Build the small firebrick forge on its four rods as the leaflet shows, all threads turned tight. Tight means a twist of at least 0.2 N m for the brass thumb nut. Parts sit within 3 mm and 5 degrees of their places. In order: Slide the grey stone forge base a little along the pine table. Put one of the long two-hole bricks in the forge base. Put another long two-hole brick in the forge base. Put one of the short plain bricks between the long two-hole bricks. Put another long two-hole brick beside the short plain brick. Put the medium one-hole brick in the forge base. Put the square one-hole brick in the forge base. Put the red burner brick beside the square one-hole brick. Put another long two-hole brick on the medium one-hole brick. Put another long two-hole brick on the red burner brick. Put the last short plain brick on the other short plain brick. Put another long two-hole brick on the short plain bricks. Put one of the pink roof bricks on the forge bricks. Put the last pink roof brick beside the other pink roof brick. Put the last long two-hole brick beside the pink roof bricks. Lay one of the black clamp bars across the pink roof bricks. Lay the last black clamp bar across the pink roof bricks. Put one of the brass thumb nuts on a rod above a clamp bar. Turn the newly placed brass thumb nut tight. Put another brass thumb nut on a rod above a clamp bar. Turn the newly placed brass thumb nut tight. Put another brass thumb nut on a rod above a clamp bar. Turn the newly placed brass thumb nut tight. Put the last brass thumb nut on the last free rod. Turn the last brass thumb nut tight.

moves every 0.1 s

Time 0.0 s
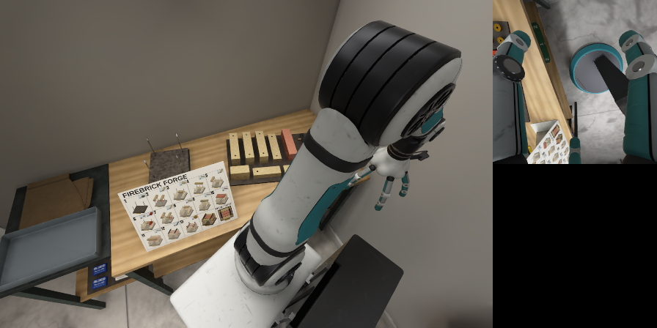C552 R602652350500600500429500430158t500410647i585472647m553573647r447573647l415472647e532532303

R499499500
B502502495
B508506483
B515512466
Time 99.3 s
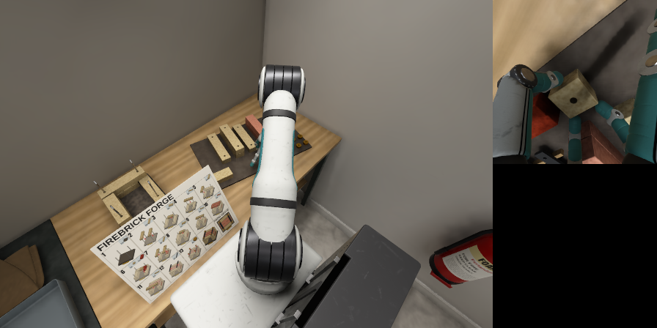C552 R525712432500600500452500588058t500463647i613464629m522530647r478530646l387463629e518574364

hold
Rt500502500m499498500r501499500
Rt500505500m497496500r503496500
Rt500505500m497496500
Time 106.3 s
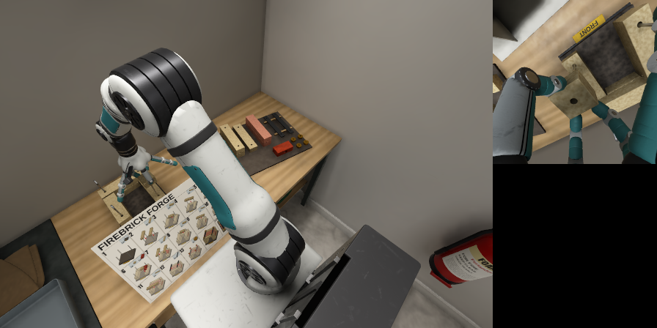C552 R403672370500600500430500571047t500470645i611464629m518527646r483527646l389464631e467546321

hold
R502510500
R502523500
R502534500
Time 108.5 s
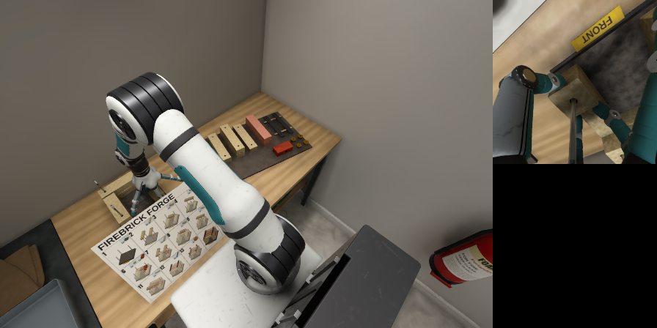C552 R403700370500600500430500571052t500466645i611464629m518529646r482529645l389464631e456560329

Rm501500500r499500500
hold
hold
R503485501500501500500
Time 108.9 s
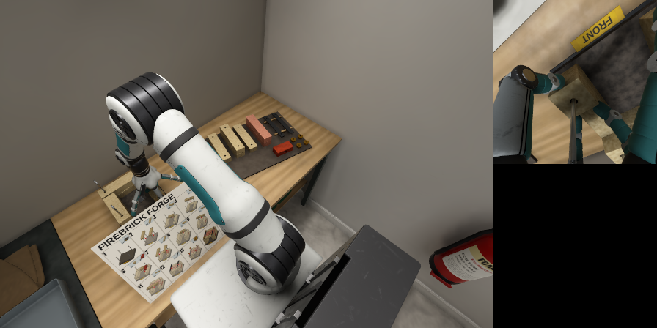C552 R403700370500600500430500571053t500466645i611464629m519529646r481529646l389464631e456560329

R507471504
R518465513500501500500t500499500
R529470522500501500500t500498501m501500501r499500501l499500499
R537481530500502500500i500500501m502501501r498500501
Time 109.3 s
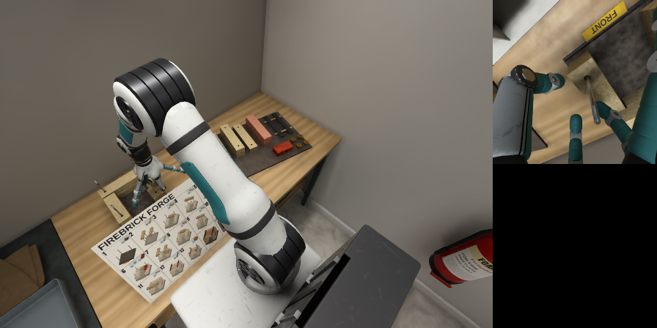C552 R410688375500600500431500572054t500466645i611464629m520529646r481529646l389464631e464552328

R541494534500503500500t500498501l498500499
R542501535500503500500i500500501r499500500l499499499
R542502535500502500500i501500500
R543502534500502500500t500499500m501500500r499501500
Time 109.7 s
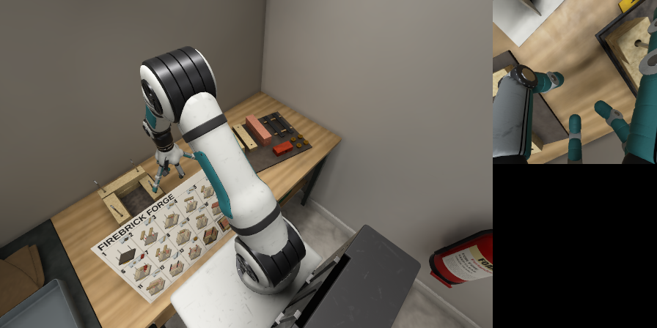C552 R425687388500600500433500575056t500464646i612464630m521530647r479529646l388464630e472551334

R544502534500503500500l499500499
R544502534500503499500l498500498
R544502533501503499500
R545503531
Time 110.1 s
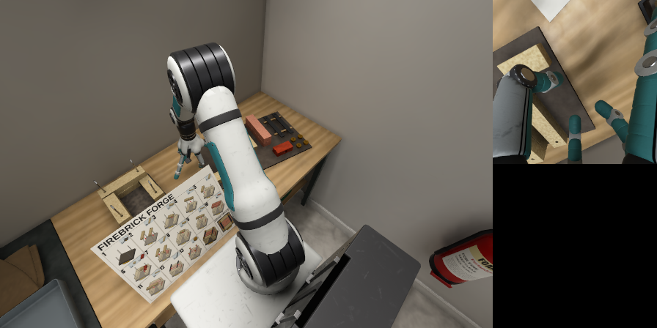C552 R445688404500600500437500577058t500463646i612464630m522530647r478530646l389464631e480553341

R546503529500502500500l497499497
R547502528500503500500
R547502526500503500500
R548502525501503500500
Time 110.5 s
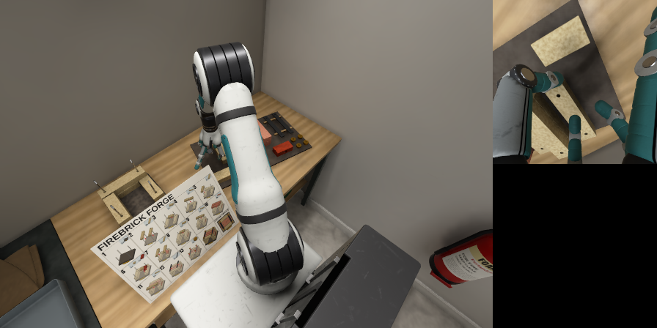C552 R465690416499600499440500580058t500463646i612464631m522530647r478530646l389464631e489555348

R549502523501503499500
R550502522
R550502520500502500500
R551503518500503500500
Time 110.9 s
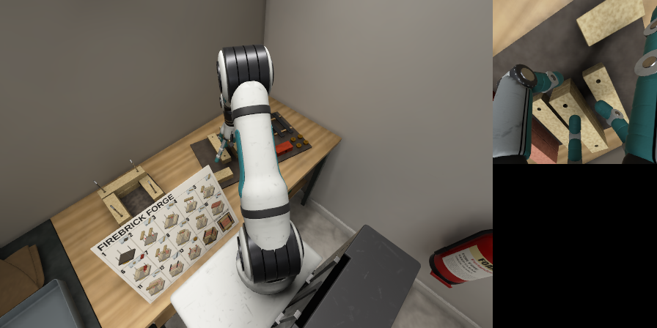C552 R483691425500600500442500581058t500463646i612464631m522530647r478530646l388464630e499558353

R552502517500503499500
R552502516501503499500
R552502514501503500500
R552502513
